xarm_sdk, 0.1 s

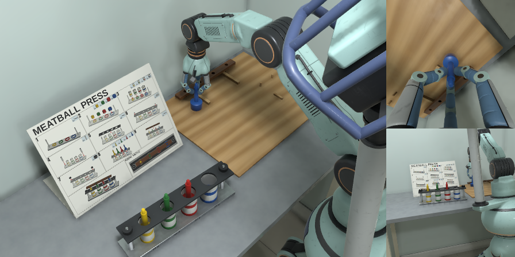R 585 -187 97, 0 0 -100, 100 -7 0, 15, tips 0 -15 147, 14 8 147, -13 7 147. Base. Camera -61 787 1128, 39 -57 -73, -83 -56 0
arm.set_servo_cartesian([585.3, -187.2, 96.5, 180.0, -0.3, 86.2])
arm.set_gripper_position(88)
arm.move_thumb(0.0, -14.9, 146.8)
arm.move_index(14.0, 7.8, 146.7)
arm.move_middle(-13.3, 7.5, 146.7)
base.move(0.0, 0.0, 0.0)

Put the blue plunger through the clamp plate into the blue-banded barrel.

arm.set_gripper_position(0)
arm.move_thumb(0.0, -10.1, 144.4)
arm.move_index(8.0, 4.4, 143.7)
arm.move_middle(-6.3, 3.5, 143.7)
base.move(0.0, 0.1, 0.0)
